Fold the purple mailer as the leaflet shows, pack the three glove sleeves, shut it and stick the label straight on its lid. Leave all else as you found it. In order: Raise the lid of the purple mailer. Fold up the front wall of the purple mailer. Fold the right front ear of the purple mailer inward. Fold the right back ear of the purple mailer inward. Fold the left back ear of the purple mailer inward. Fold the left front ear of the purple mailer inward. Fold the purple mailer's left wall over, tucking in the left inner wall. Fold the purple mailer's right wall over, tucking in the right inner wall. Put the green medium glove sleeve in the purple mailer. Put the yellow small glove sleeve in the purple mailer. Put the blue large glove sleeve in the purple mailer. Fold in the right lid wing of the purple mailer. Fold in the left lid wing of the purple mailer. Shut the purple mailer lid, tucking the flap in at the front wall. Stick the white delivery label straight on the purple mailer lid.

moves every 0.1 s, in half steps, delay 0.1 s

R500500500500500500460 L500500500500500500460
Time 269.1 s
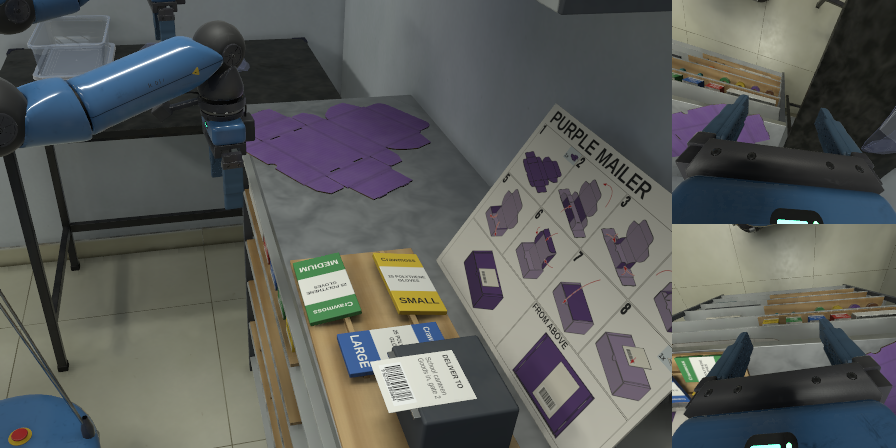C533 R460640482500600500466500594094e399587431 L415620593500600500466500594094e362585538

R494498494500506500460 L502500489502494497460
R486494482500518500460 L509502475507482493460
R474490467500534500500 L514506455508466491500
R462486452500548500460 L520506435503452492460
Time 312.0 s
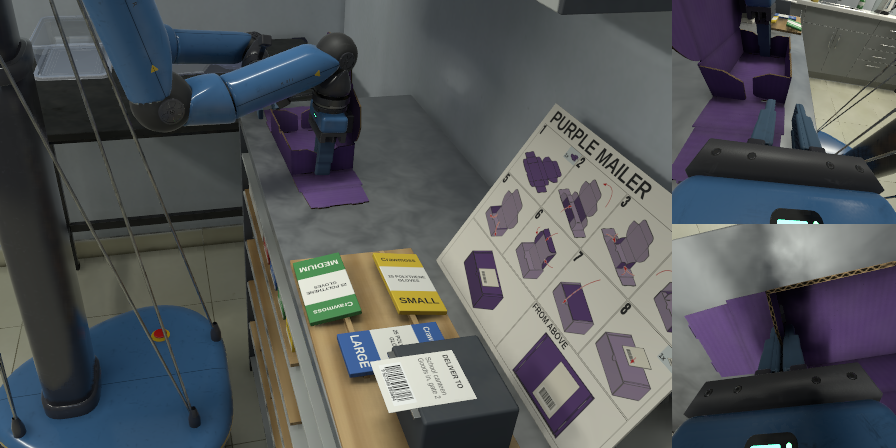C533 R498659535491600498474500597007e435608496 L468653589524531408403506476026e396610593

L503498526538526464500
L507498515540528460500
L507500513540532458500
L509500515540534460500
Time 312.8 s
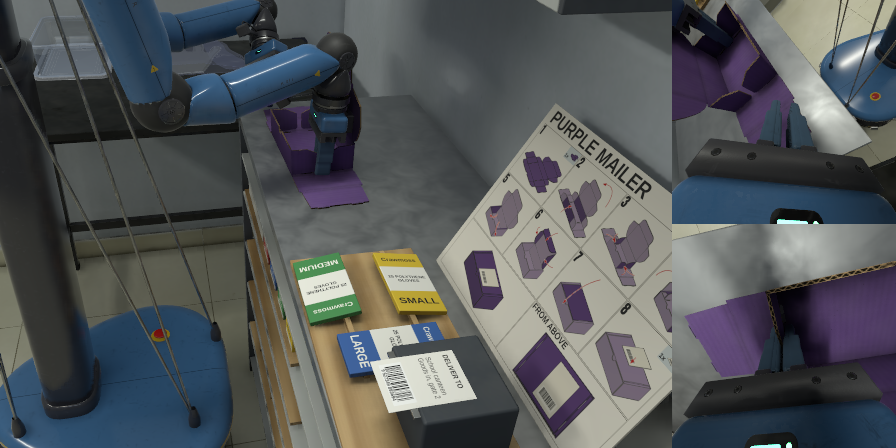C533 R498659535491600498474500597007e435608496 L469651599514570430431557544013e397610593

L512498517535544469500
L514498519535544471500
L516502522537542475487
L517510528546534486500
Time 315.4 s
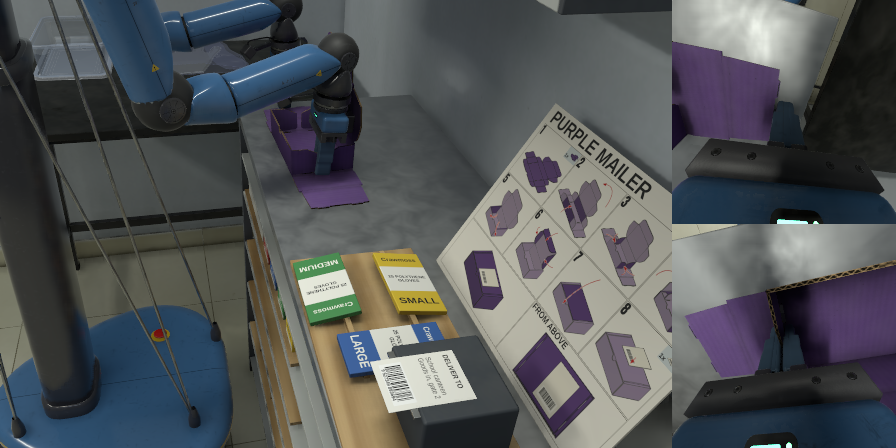C533 R498659535490599498474500597007e436608496 L475660613499600502472498596000e400610592

L510506485
hold
hold
L507500495491502489500
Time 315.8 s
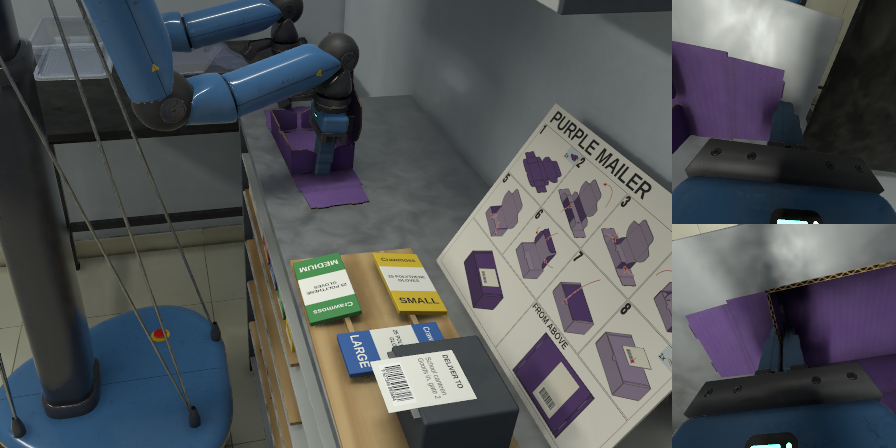C533 R498659535490599497474500597007e436608496 L475660612499600503472497596000e400610592

R498528498497500510500 L507496495484500478500
L507492495477498470500
R498528498497500510500 L507492495469496465500
L507492495465494464500
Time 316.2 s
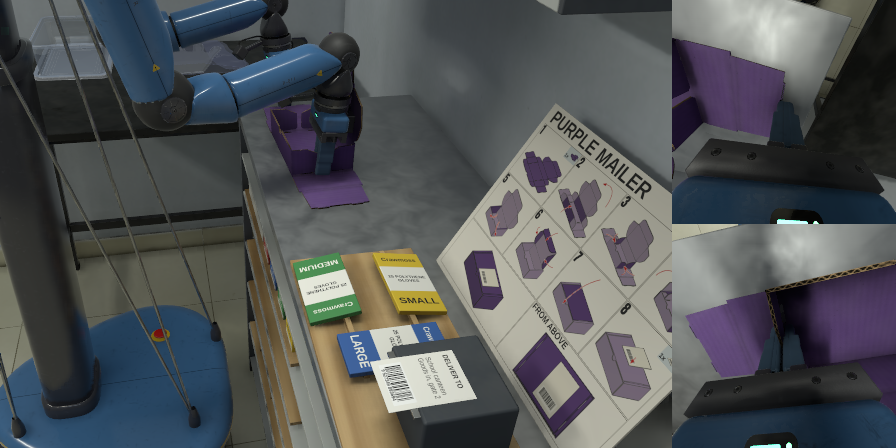C533 R498659535490599497474500597007e436608496 L475659612516598490472514595000e394611590

R498528496497500510500 L506492497463494466500
L507492495461494470500
R498528496497500512500 L509492495458494474500
L509490493456494478500
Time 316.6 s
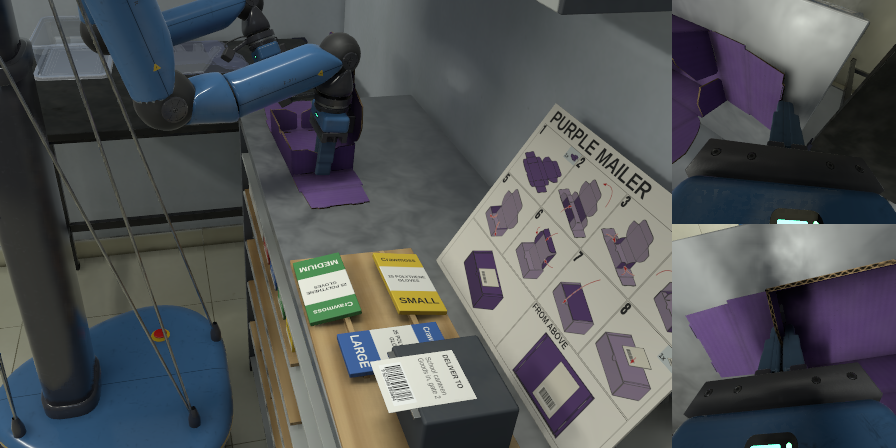C533 R498659535489599497474500596007e437608496 L476656612542582462476551583000e387610586

L509482489455496484536
L512468477460504494500
L517456466467514505500
L520458456476526518500
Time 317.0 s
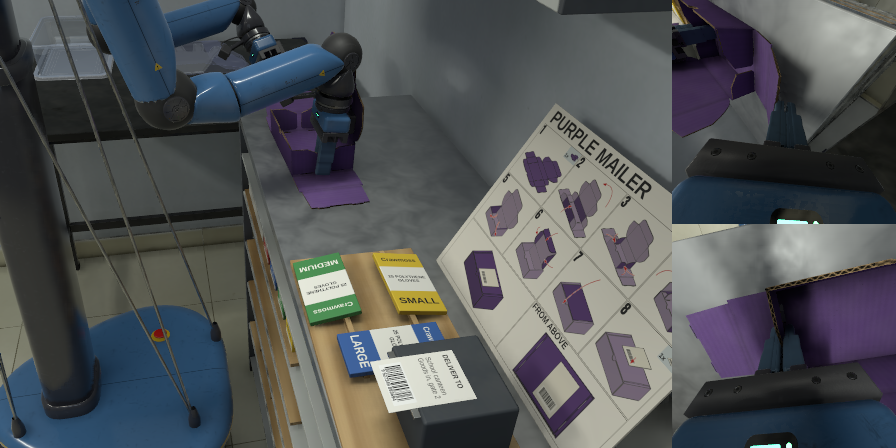C533 R498659535488599497474500596007e437608497 L477649607545565439481574565017e392611590

L521470450481534526500
L522474444490528523500
L524474440496516516500
L522480440501508508500
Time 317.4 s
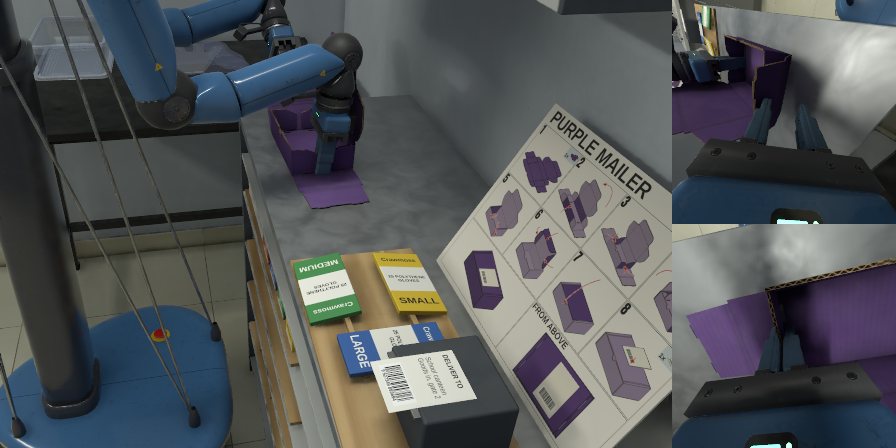C533 R498659535487599497474500596007e437608497 L481643595522565427481576562036e401610596

L522488444504502502500
L519502448508500503500
L519514452516500506500
L516524459529500509500
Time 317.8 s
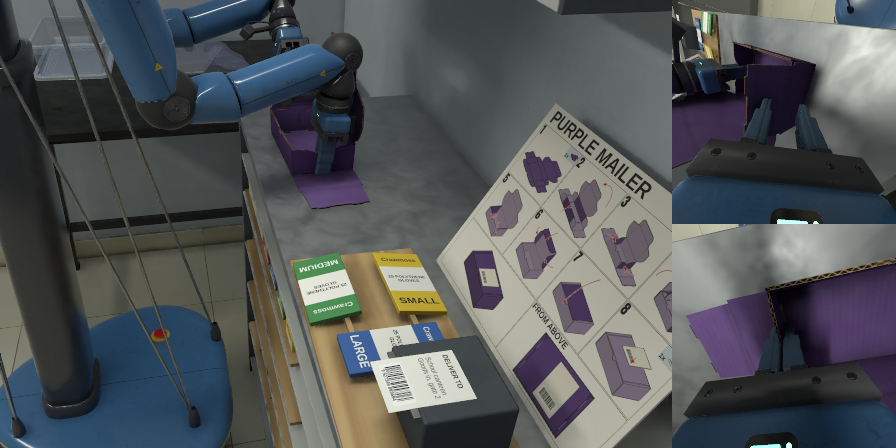C533 R498659535487599497474500596007e438608497 L484642584519571432480571568036e400610593

L515530469543500514500
L510530479555502517500
L509526489559502518500
L507526493553500515500
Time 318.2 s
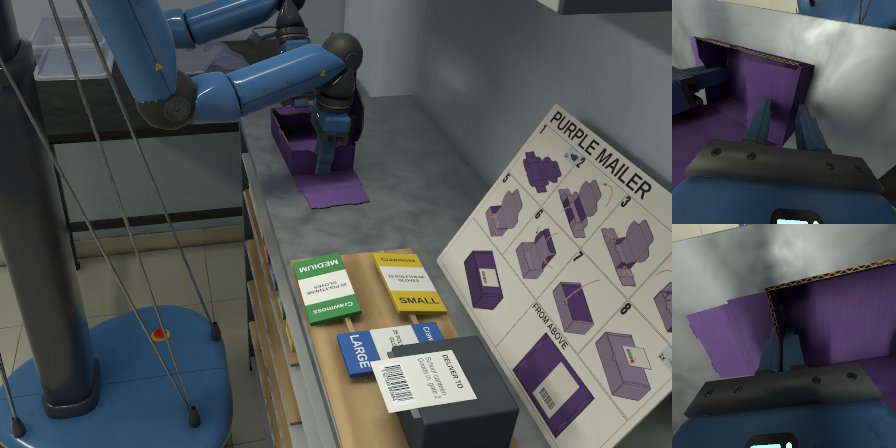C533 R498659535487599497474500596007e438608497 L485647579510593463474538589036e403610591

R498528498 L506530497545500512500
L504536502539502512500
L503540506535500511490
L503536510535500511500
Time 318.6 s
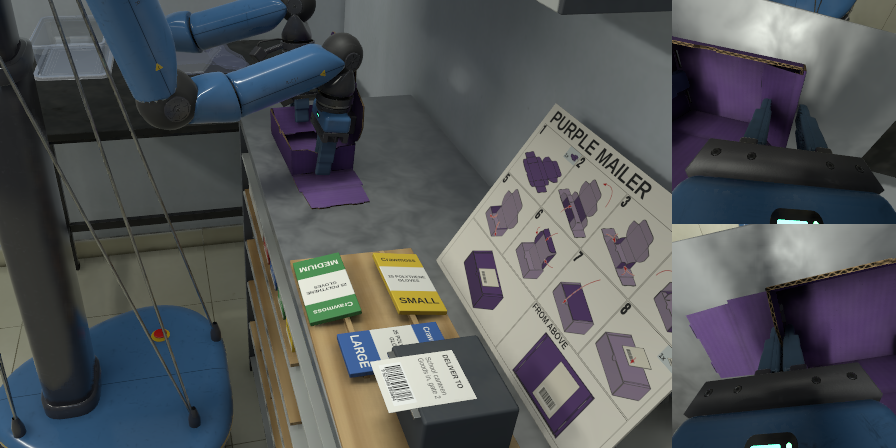C533 R498659535487599497474500596007e438608497 L485652579503599490473510596036e406609589

L501526514535500511500
L500514518523500508500
L500508520512500505483
L500510520
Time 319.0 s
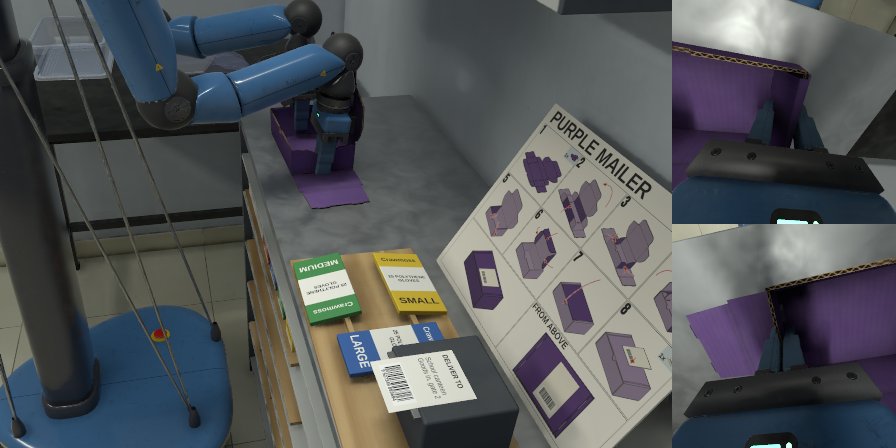C533 R498659535487599497474499597007e438608497 L485655580497600509472491596025e409609587

hold
L501518510
L504520504
L503524506
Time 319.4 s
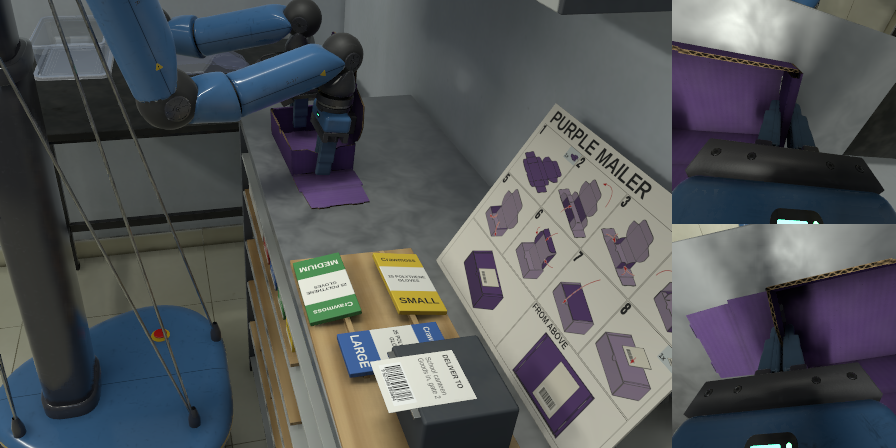C533 R498659535487599497474500597007e438607497 L485656582497599510472489595016e409609587

L501526506
L501528506
L502528504
L502524504
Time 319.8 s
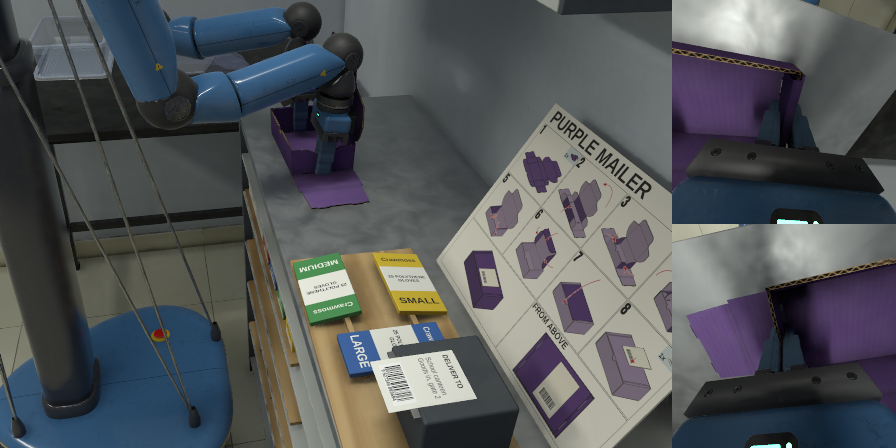C533 R498659535487599497474500597007e438607497 L485658582497599510472489595016e409609587

hold
L502520504
hold
L506504501500500502500
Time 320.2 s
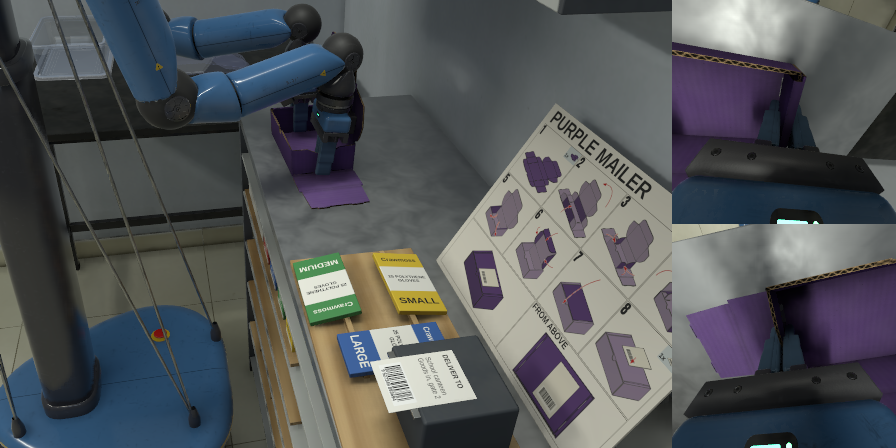C533 R498659535487599497474500597007e438608497 L485658582497599510472489596016e409609587

hold
hold
hold
L506502501500500500500
hold
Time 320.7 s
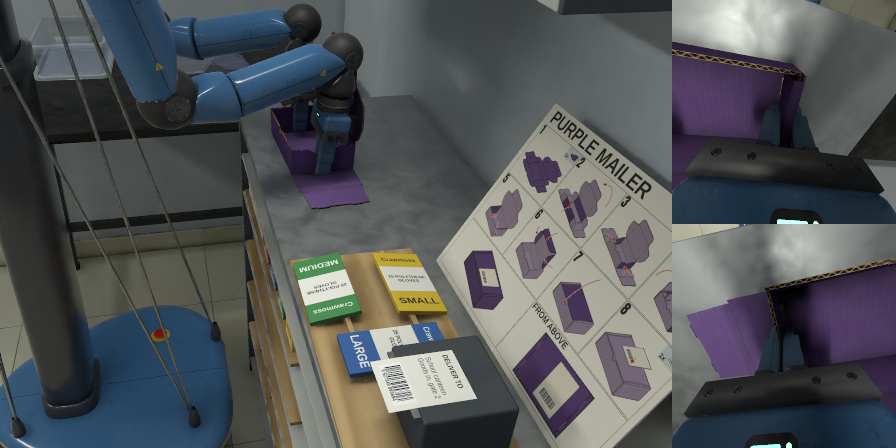C533 R498659535487599496474500597007e438608497 L485658582497600509472490596015e408609587

hold
hold
L504504500502500502506
hold
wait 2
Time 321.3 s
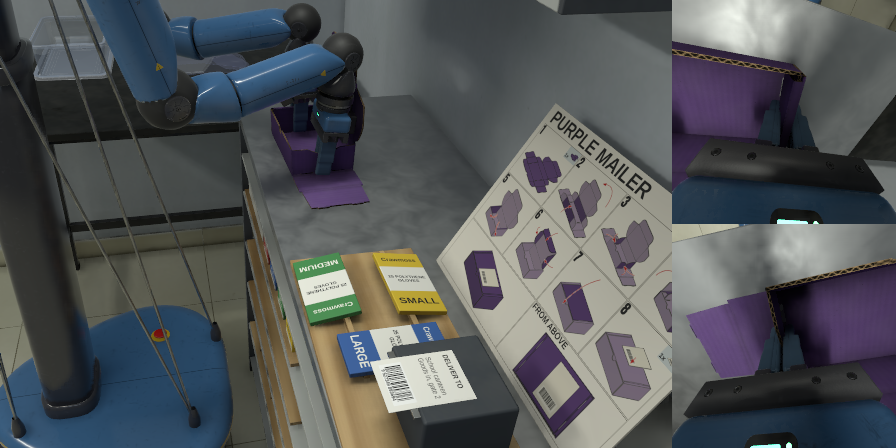C533 R498659535487599497474500597007e438608497 L485658582498600509472491596021e408609587

L506502501
L514504503498500502500
L523508506492500499500
R498524498 L529510507488500497500
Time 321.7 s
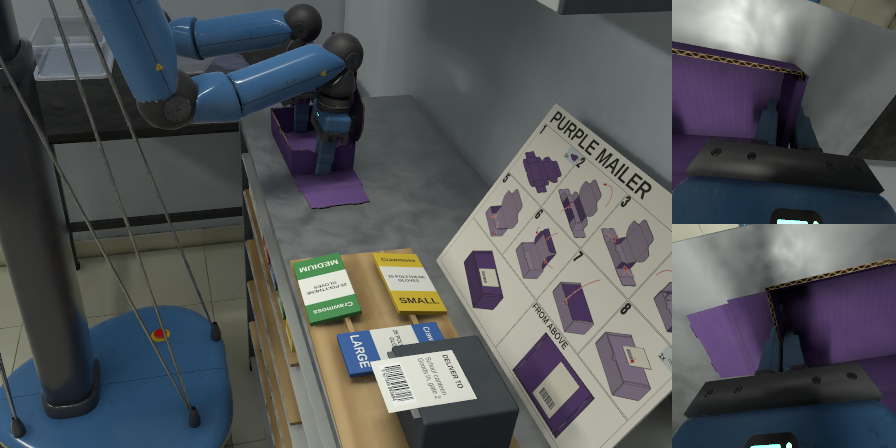C533 R498659535487599497474500597007e438608497 L486659582497600508472491596021e410609588

R498518498 L529508507486500497500
R498512498 L524510504490500497500
R498506498497500506519 L514520501496500500479
R498504496 L506522501
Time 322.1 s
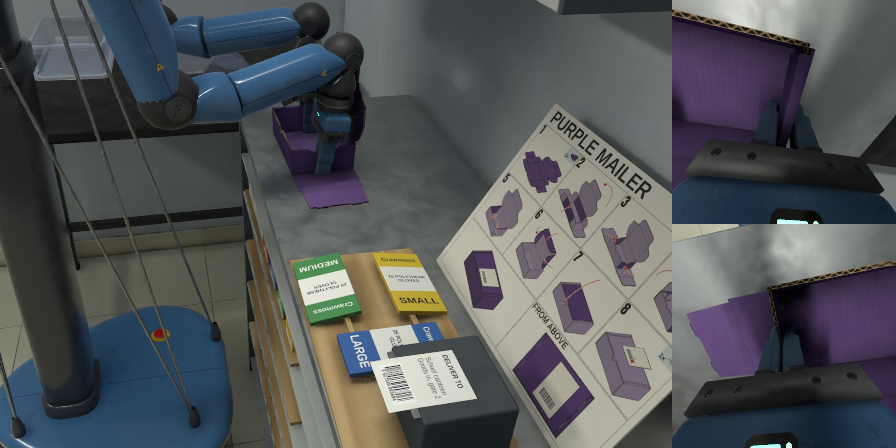C533 R498659535487599496474500597007e438608497 L491660583500600500472500596021e412608588

R498504496500500502500
R502494500502498496500 L502522500
R506474505508498485500
R510450503510498481500
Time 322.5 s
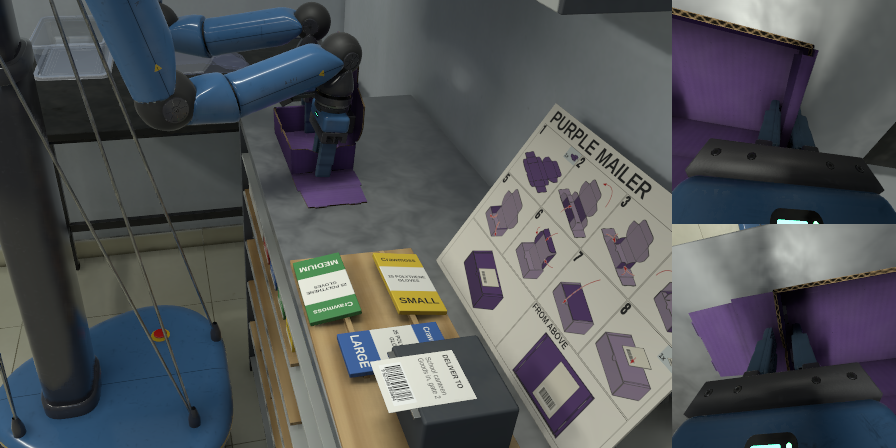C533 R498658535490599498473499596026e435608495 L491660583500600498473502596014e412608589

R509430495508498485500
R515442467507500489500
R523476430505500492474
R527506406500500498500
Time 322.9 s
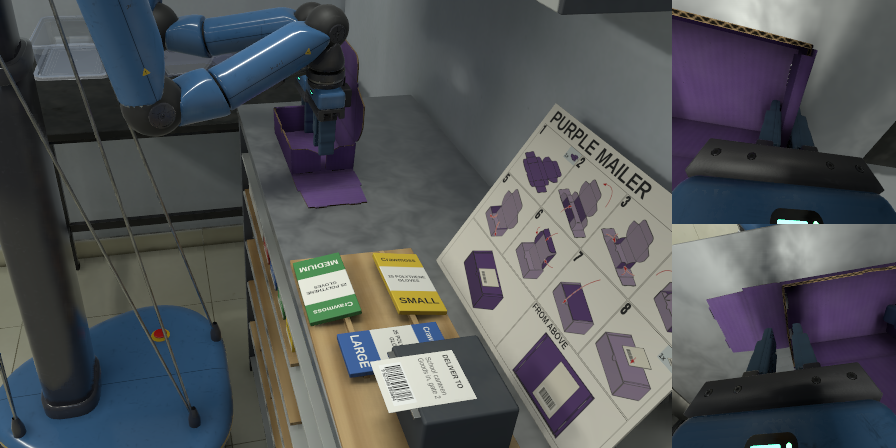C533 R500645530502600505472496596026e431609491 L491660583500600499473501596014e412608588

R530520400494500501500
R530530402490500503500
R529536410490500503500
R522542436492500503500
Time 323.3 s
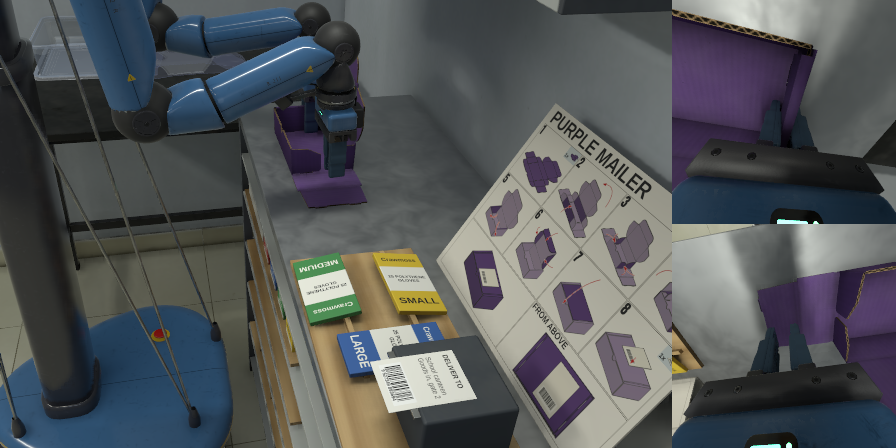C533 R505649509501600501472499596005e430610488 L491660583500600499473501596014e412608588

R513546471
R507536493
R504518498
hold
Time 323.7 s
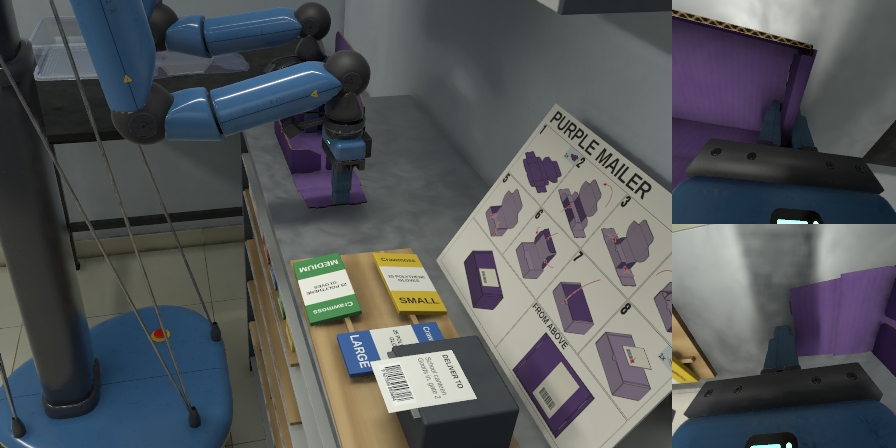C533 R507657502500600499472501596000e430610488 L491660583500600499473501596014e412608588

hold
R502510502500502500500
R500516502500504500500
R500520500498504500500
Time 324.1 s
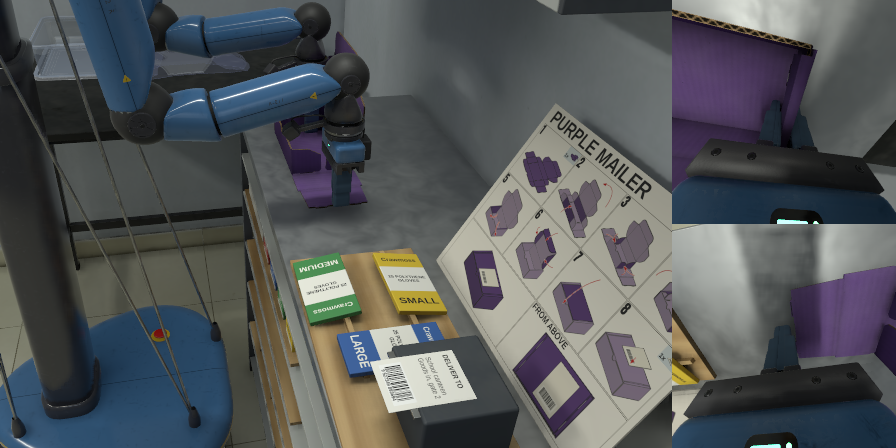C533 R507658502501600499473501596000e429610487 L491660583500600499473501596014e412608588

R500518502498504500500
R499512506
R499506510
R498506516
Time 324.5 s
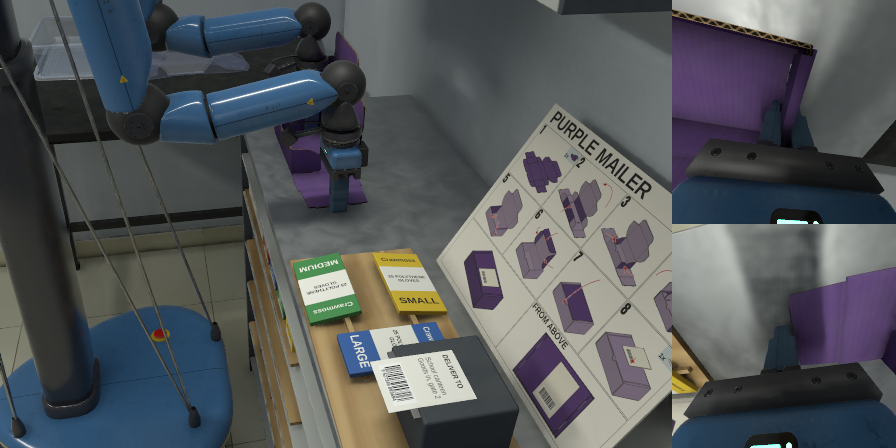C533 R506660503501600498475503597000e428610487 L491660583500600499473501596014e412608588

R500506516
R501506512
hold
hold
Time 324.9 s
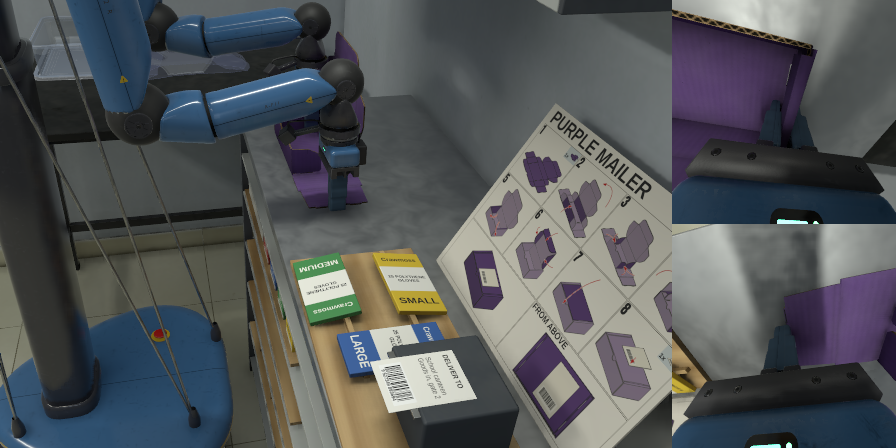C533 R506660504501600497476503597000e428610488 L491660583500600499473500596014e412608588

R503500508513500495500
R503496508525500488500
R501492508538502486500
R501492508546504484500
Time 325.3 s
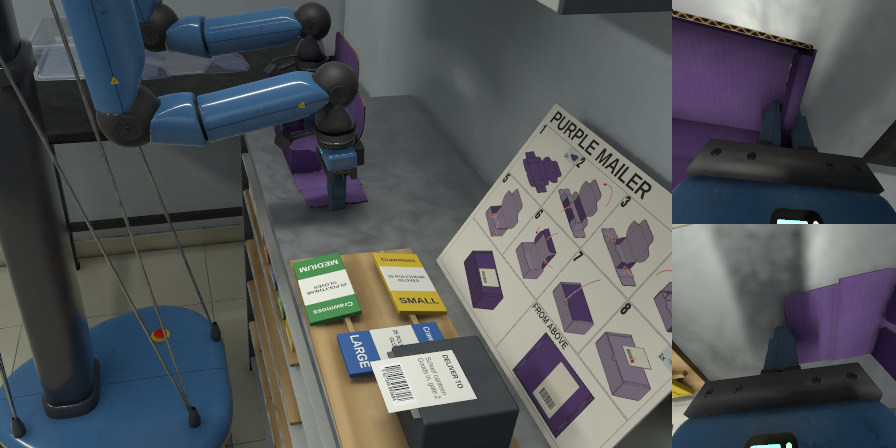C533 R506659504508599513476490596000e423610486 L491660583500600499473500596013e412608589

R501492506548506487500
R501492506549506491500
R501492508549506493500
R501492508551506497500
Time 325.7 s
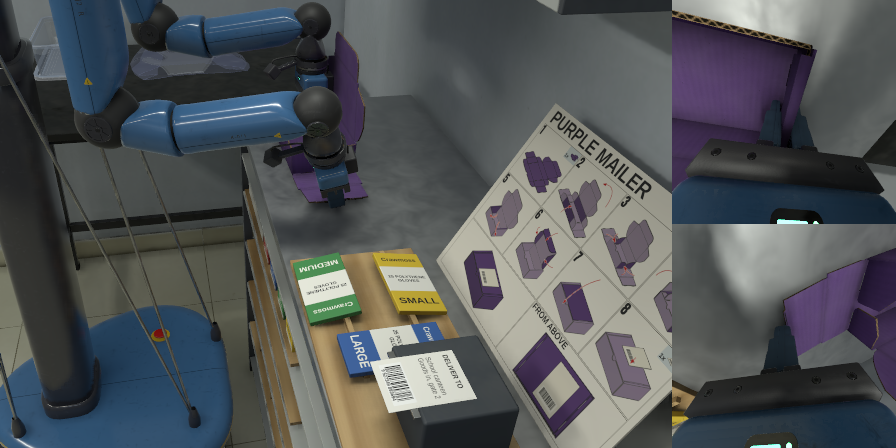C533 R505657504518587546478458588000e416611485 L491660583500600500473500596013e412608589

R501488510550506503500
R501482514547502509536
R497468526539494516500
R496454538526486521500
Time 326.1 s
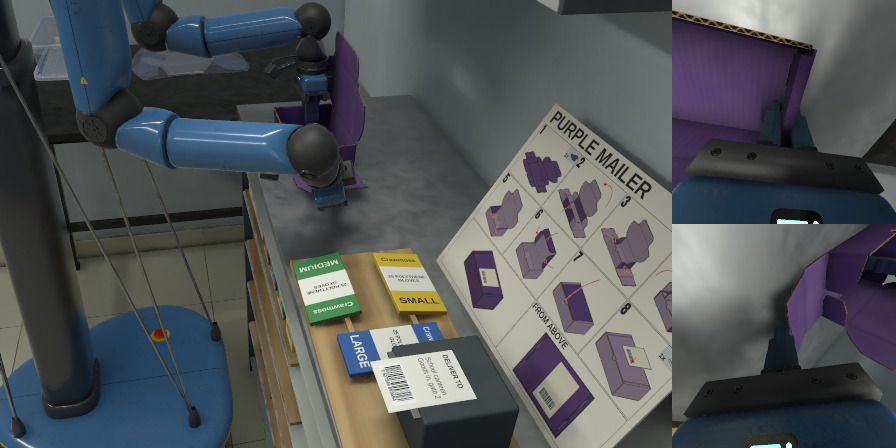C533 R505652507514568572482430569000e420611485 L491660583500600500473500596013e412608589

R493458548513474529500
R491470555503466532500
R490474561498472524500
R488474565497484514500
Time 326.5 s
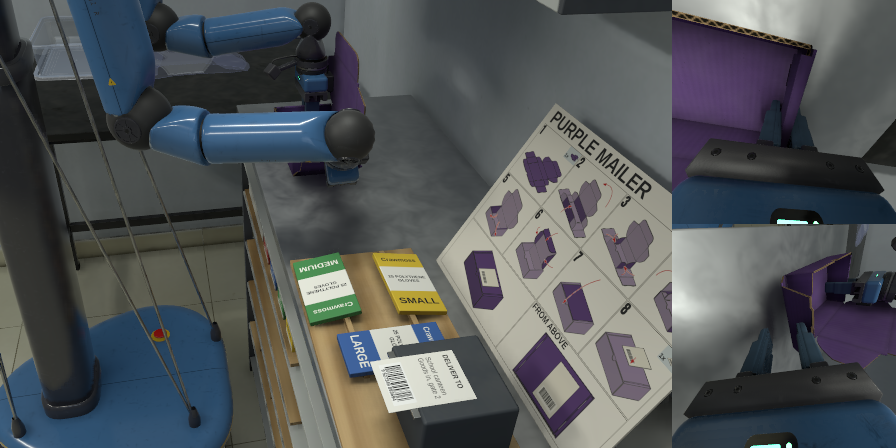C533 R503645516488565575484424563036e430610483 L491660583500600500473500596013e412608589

R488478563495492506500
R488488557494498501500
R491502553490500499500
R493514552484500496500
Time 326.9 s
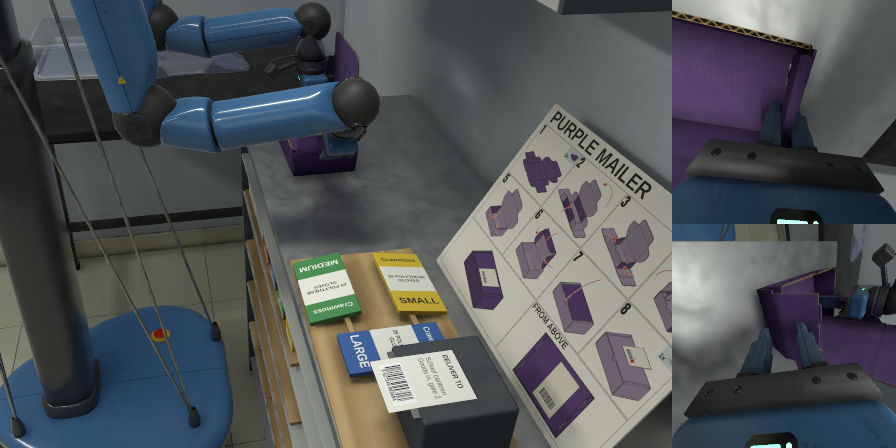C533 R499641529482567572484426565036e431610485 L491660583500600500473500596013e412608588

R494524544471500493500
R495528532457500490500
R498528520445500487500
R501526512441500486500
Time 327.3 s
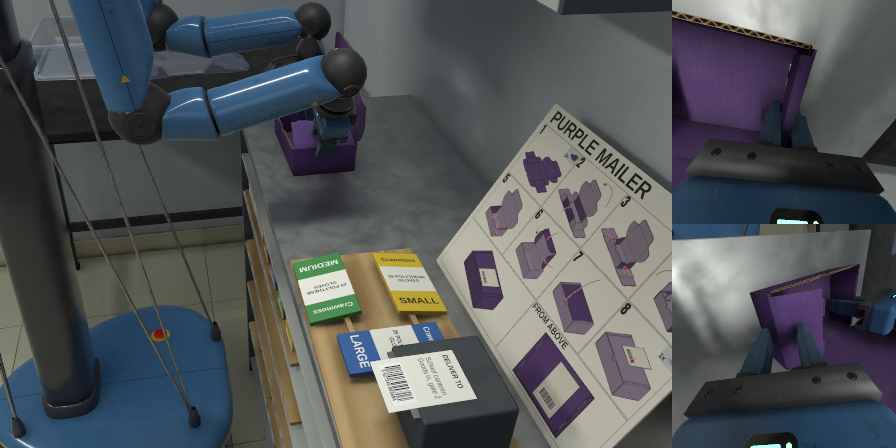C533 R497646537488588547478452585036e429610488 L491660583500600500473500596013e412608588

R501526508447500487500
R503528506455500490500
R504534500461500492500
R507538495465500492490
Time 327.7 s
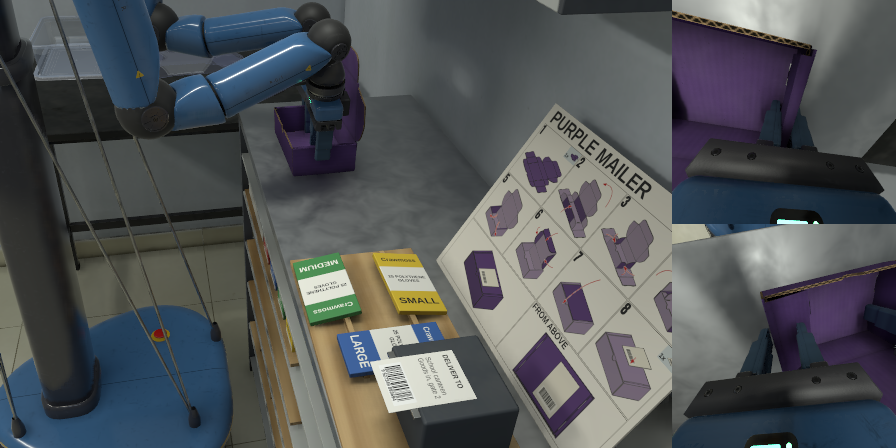C533 R497651538497599513476487596036e431609493 L491660583500600500473500596013e412608588

R507536491465500492500
R507524487465500492500
R508512485475500493500
R508506485488500497500
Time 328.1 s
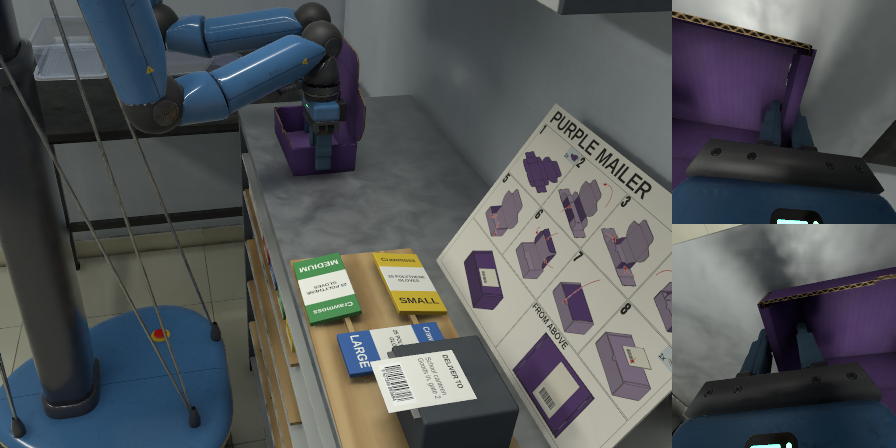C533 R497656537502600491475509597031e432609495 L491660583500600500473500596013e412608588

R508506483494500499490
R505508486494502499490
R505510490494502499490 L500522502502498502500
hold
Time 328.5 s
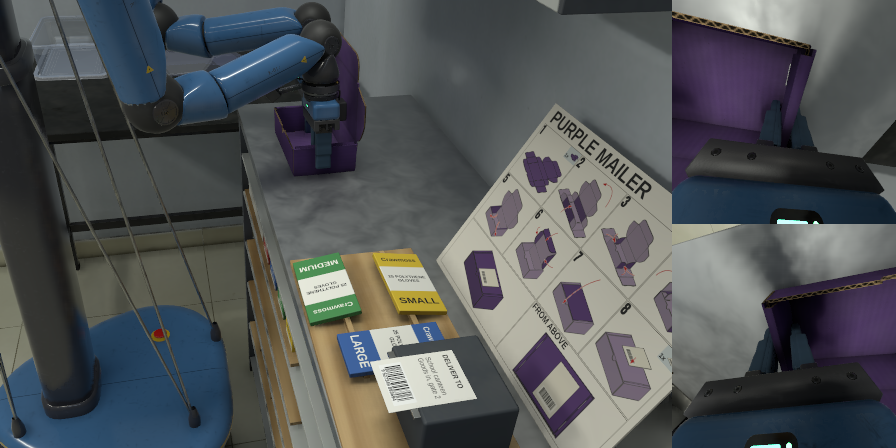C533 R498655535503599489476511596016e432609495 L491660583500600499473501596013e412608588

hold
hold
R502514498498500502497
R502518498
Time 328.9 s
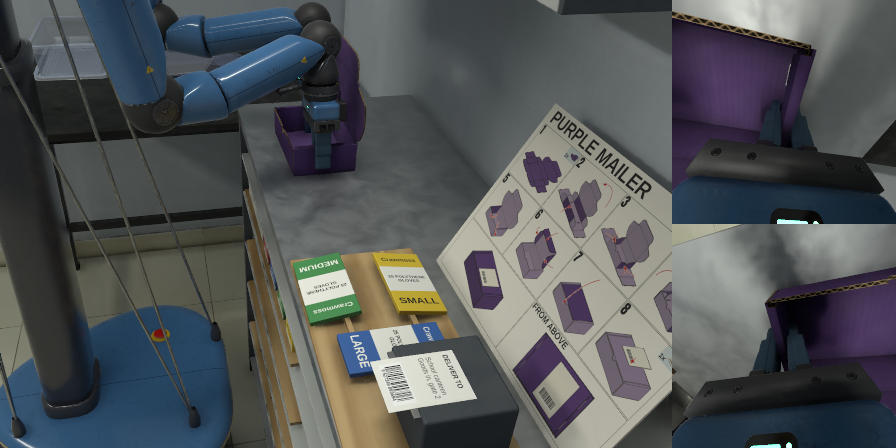C533 R498656535504599489476512596015e432609495 L491660583500600499473501596013e412608588

R502524498
R502528498
R502530498
R502530498
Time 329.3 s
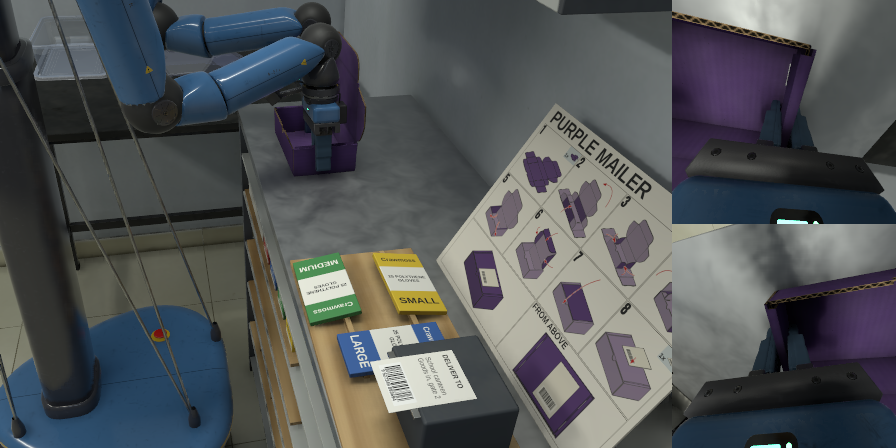C533 R498657535504599490475511596016e432609495 L491660583500600499473501596013e413608588

hold
hold
hold
hold
L506504501500500500500
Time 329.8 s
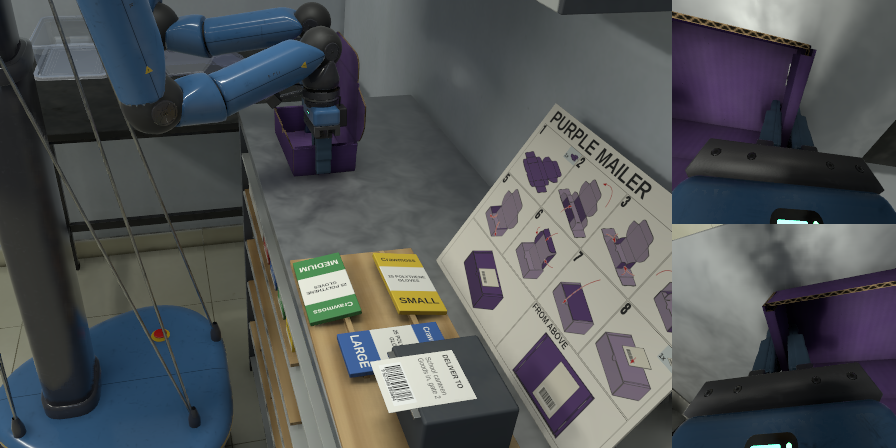C533 R498658535504599490475511596016e432609495 L491660583500600499473501596013e412608588

hold
hold
hold
hold
L504502500500500500500
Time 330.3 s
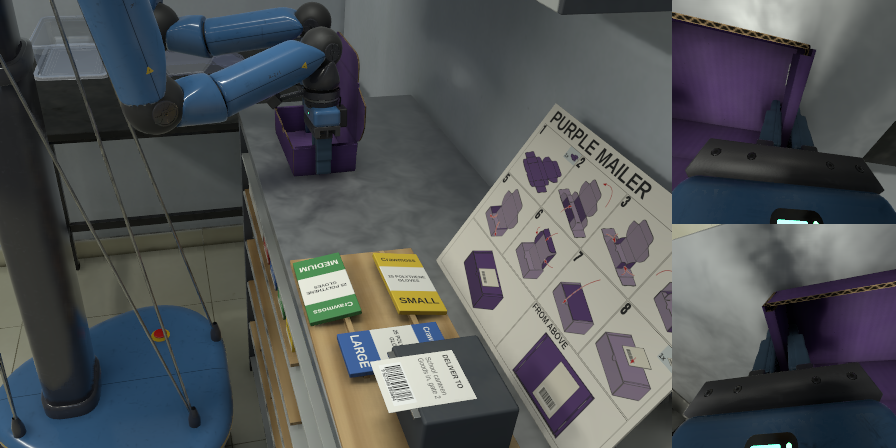C533 R498658535503599489476511596016e432609495 L491660583500600499474501597013e412608589

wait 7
L502502500500500500515
hold
hold
hold
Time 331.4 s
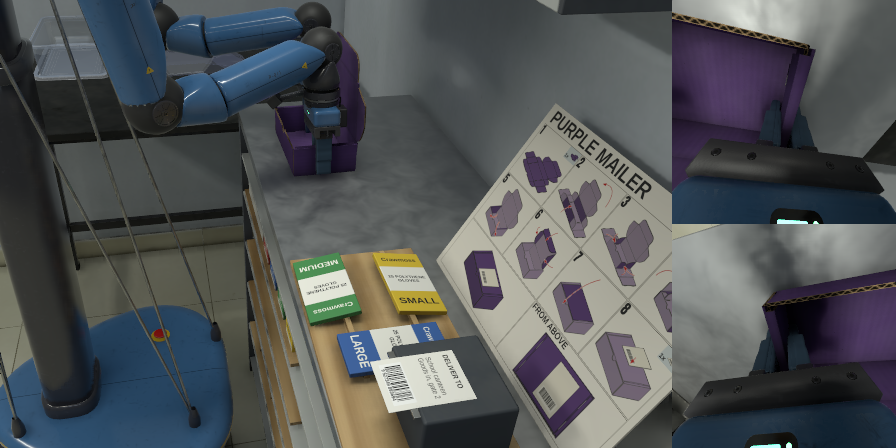C533 R498658535503599489476511596016e432609495 L491660583501600499474501597028e412608589

hold
L498492500502496502500
R500516498496500500512 L492480499
L490454499498498498500
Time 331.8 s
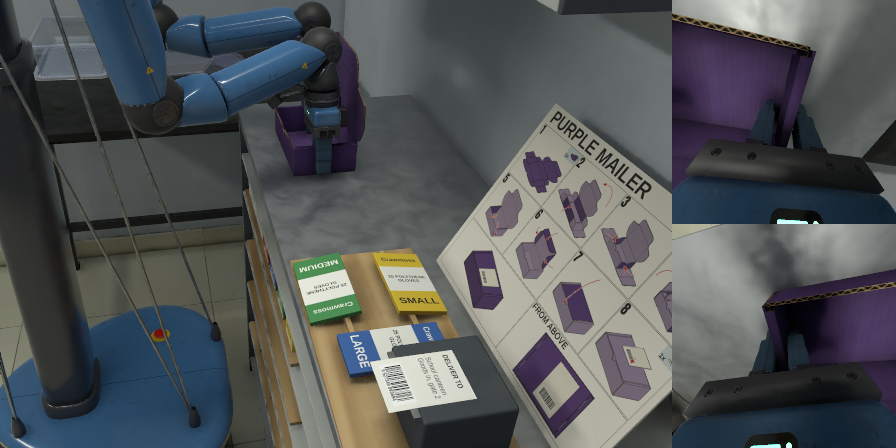C533 R498658535503599489476511596016e432609495 L491658583500600500473500596028e412608588

L488428499495500491508
R500500500500500500500 L484422500487494489500
R500478500504500498500 L481432506477488490500
R502444502513500495500 L483456514470472497500
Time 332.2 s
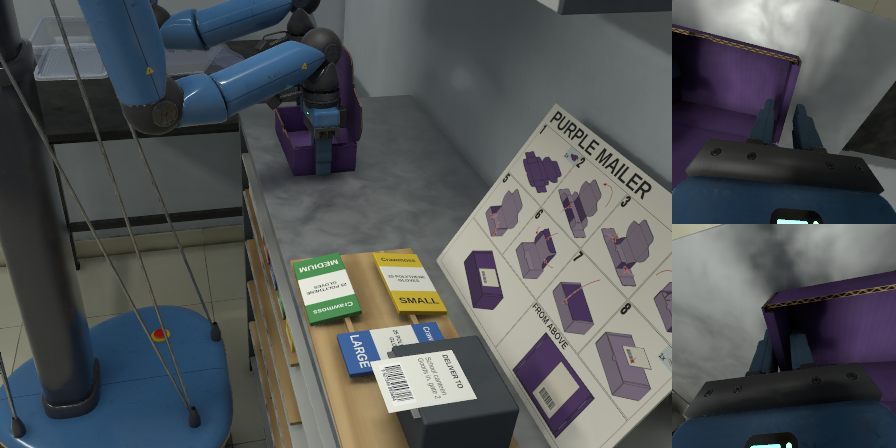C533 R498658535503599490475510596028e431609495 L487643583507599493470509595035e407610590

R500424500517500494500 L484482519467454505500
R501422488517500492500 L488494521467444511500
R503430470517500490500 L490498521466442515500
R508454440511500491500 L492498521466444517500
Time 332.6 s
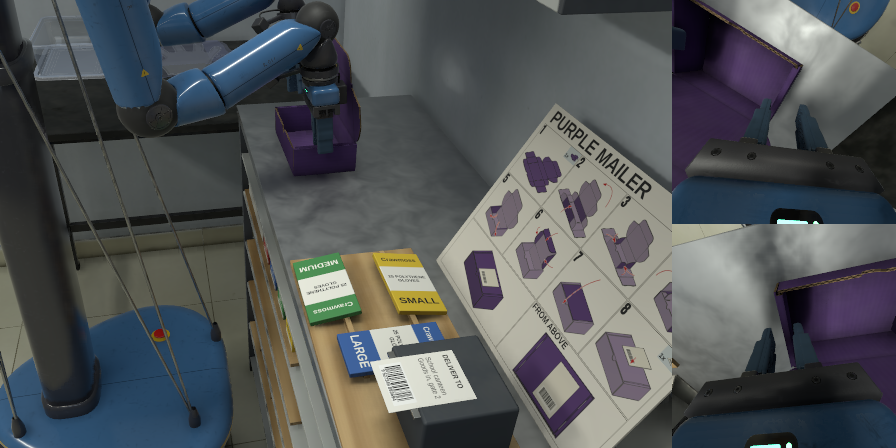C533 R498644534508600501476501597028e429610493 L485639586510596474444527578036e405610592

R513478411503500494540 L494498522468446519500
R514492397500510498540 L494498522468446521500
R510496395500524498540 L494498523468446521500
R504500396502538498540 L494496523466448523500
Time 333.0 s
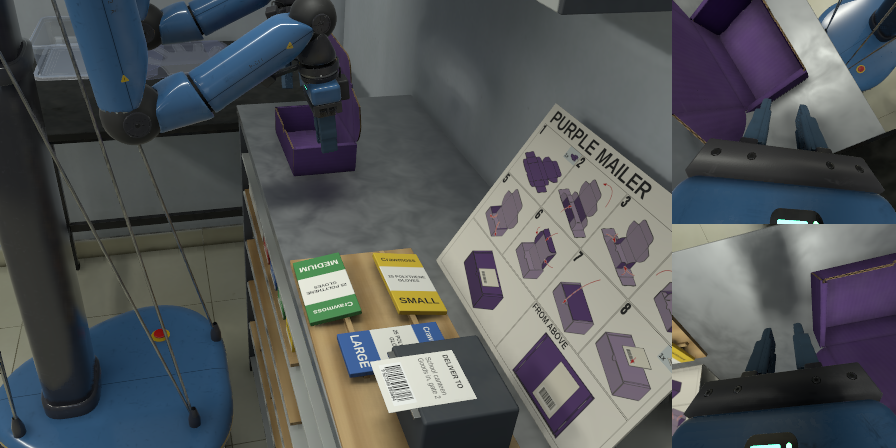C533 R501637514513599505481497598040e423610487 L483638592512587453411531534036e403610594

R498502399504552500540 L496496524466450523500
R496502403506560503500 L498496524467452525500
R495504405508560503500 L501494526465454527500
R497504405508560503500 L517488528458464522500
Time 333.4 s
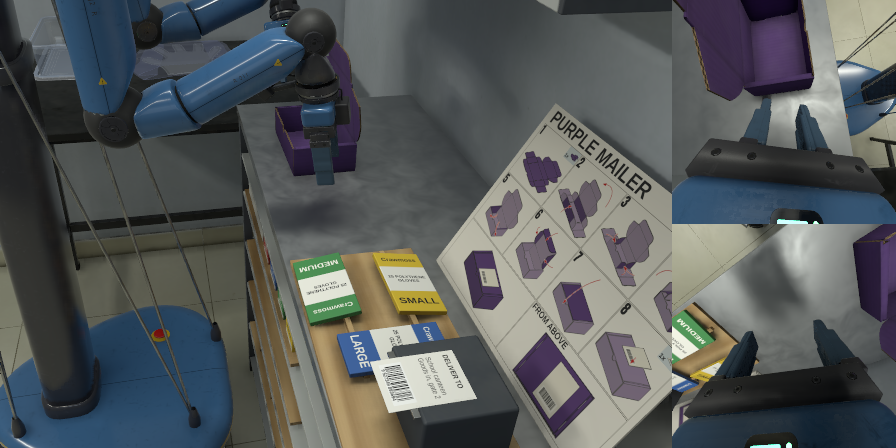C533 R501637493514599504520493598088e419611485 L482637597519575437402517491036e403610596

R497502405506562503500 L533484529450476513500
R497502405506562503500 L549478531443490502500
R497504405506562503500 L557474530442500492500
R497504405506562503500 L550476525453502489500
